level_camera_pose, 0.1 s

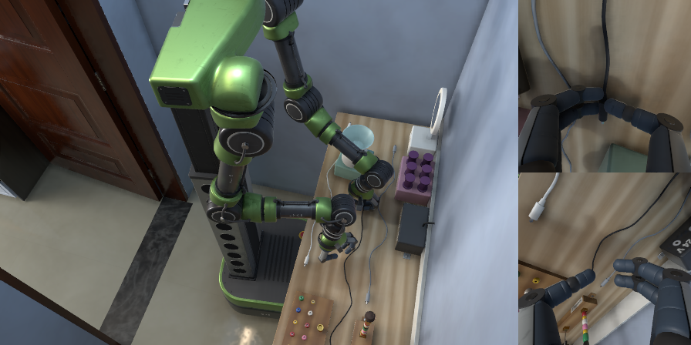R 136 1386 582, 28 96 -2, 84 -24 48, 23, tips 0 -20 129, 12 19 130, -12 19 130. L 250 1484 807, 18 98 -5, -94 19 29, 2, tips 0 8 123, 12 -9 130, -12 -12 131. Base. Camera 2318, -8 83 55, 100 10 0
R534846396528596498584476548023t500500500i500500500m500500500 L562871452518598495406519529002t500500500i500500500m500500500 B500500500

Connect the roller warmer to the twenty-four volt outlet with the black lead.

R535849391528596496591475533023 L565856452530595491409531528000t500486491i500516489m500519488
